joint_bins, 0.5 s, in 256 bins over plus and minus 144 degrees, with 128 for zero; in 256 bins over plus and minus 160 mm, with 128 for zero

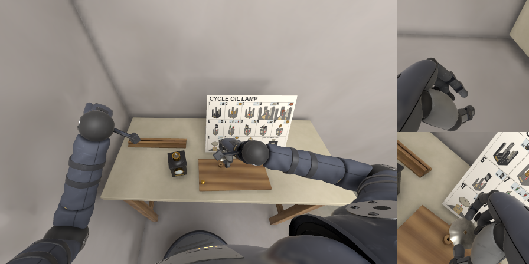R joints 23 58 -54 132 19 -71 73, 417 -190 140, 1 14 -99, 100 -4 0, 26, tips 16 19 107, 17 74 108, 6 45 63, -10 42 57, -22 42 51. L joints 27 16 -23 120 -19 -98 -12, 557 256 297, 24 66 -71, -97 24 -10, 6, tips 15 -32 124, 15 -63 125, 6 -43 74, -10 -41 66, -22 -39 59. Torso joints 843. Camera 124 -17 708, 61 -14 -78, -22 -97 0

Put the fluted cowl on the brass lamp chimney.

138 113 125 123 133 121 118 29 128 128 127 128 129 128 128 128 128 127 129 127 128 128 128 128 128 128 128 128 128 128 17 128 128 128 128 128 128 128 128 128 128 128 128 128 128 128 128
